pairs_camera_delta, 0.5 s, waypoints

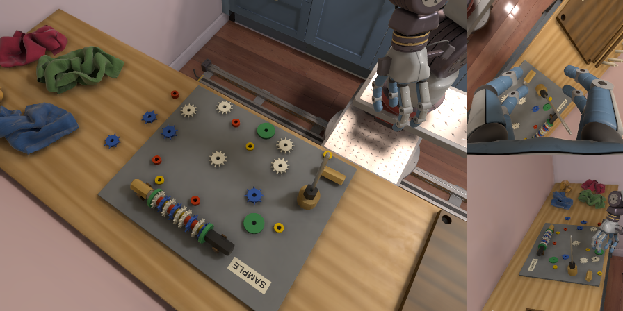R 350 -92 699, 16 76 63, 15 62 -77, 66, tips 18 -43 147, 18 38 147, -18 38 147, -18 -38 147. Base. Camera 853, -4 -47 -88

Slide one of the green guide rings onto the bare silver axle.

position x=-76 y=+38 z=+94 rotation rx=-5.3 ry=+27.6 rz=+14.7 grip=-2 thumb thumb_x=+0 thumb_y=+3 thumb_z=+0 index index_x=+0 index_y=+1 index_z=+0 middle middle_x=+0 middle_y=+1 middle_z=+0 ring ring_x=+0 ring_y=-1 ring_z=+0 | base forward=+0 left=+0 turn_left=+0.0
